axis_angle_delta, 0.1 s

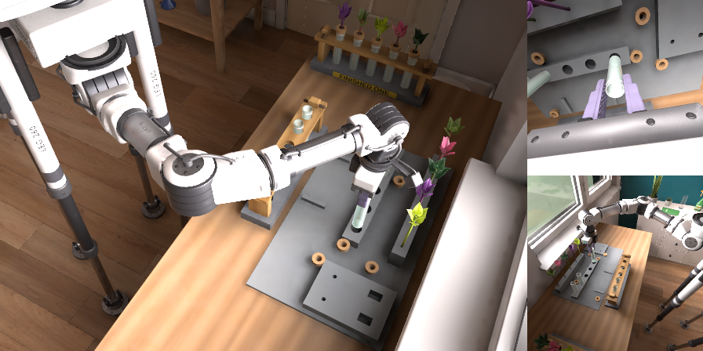R 705 340 945, 1 0 -100, 41 -91 1, 24. Base. Camera 1083 -234 1880, -47 37 -80, 60 80 1

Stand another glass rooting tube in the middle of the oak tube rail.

position: 0.0 0.0 0.4; rotation: -0.39 -0.88 -0.28 0.1; gripper: 2.1
base: 0.0 0.0 0.0
